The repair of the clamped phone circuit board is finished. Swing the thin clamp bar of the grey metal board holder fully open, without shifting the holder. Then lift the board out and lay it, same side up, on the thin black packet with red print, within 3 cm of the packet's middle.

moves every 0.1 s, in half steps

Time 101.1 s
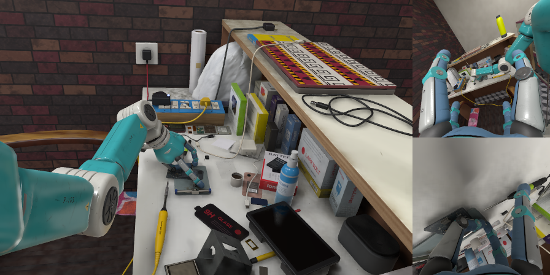C531 R500626432557578527572437529000t500500617i581500620m500513625r415500616e460583346 L360529351597507522523470407126t500573623i573500623m500427623r427500623e264575308

hold
R504520497500496500500
R504518497494496499500
R504516497488496499500
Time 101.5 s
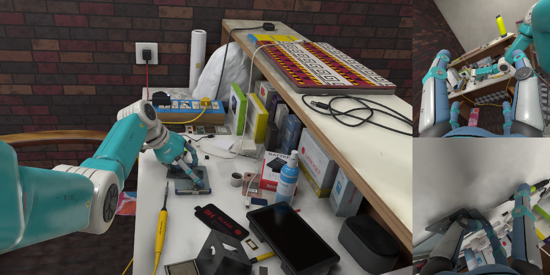C531 R499627432556579525572438532000t500502616i581500620m500513626r417500618e460582347 L360529351597507522523470407126t500573623i573500623m500427623r427500623e264575308

R504516497t500514489m500457459r505500503
R505516495496498500500r505500503
hold
Rr505500503
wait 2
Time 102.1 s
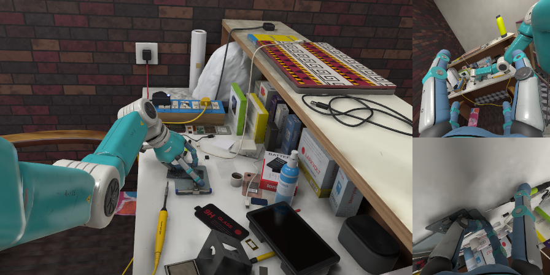C531 R499627432556579523572439533000t500502616i581500620m500513626r420500620e461581348 L360529351597507522523470407126t500573623i573500623m500427623r427500623e264575308

R505516495504498499500
R505518495510500499500
R503520494514500500500t500513489r503500501
R503524492516500502500
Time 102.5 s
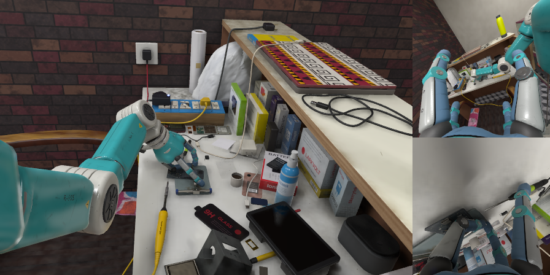C531 R500626432558577527570436530000t500501617i581500620m500513626r420500620e460583346 L360529351597507522523470407126t500573623i573500623m500427623r427500623e264575308

R503526492520500504500t500516487r504500502
R503528492522502505500
R503534492524502505500
R501536492523502507500
